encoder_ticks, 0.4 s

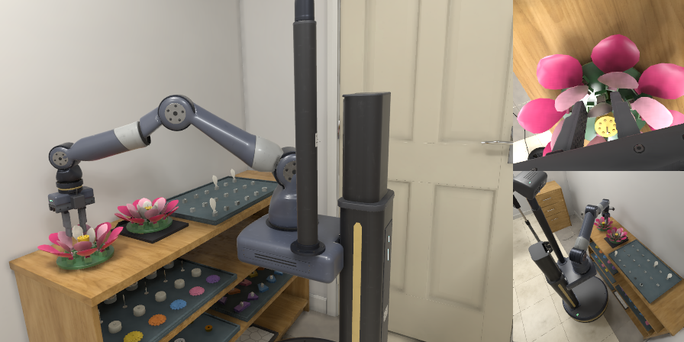R joints -37 65 38 -1 75 42, 582 384 83, 4 1 -100, -9 -100 -1, 31. Torso joints 478. Base. Camera -411 939 468, 52 -82 -22, -85 -53 -4
1631,2790,2479,2038,2899,2528,31,478,0,0,2048

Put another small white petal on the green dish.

1631,2801,2485,2037,2881,2528,29,477,0,0,2048
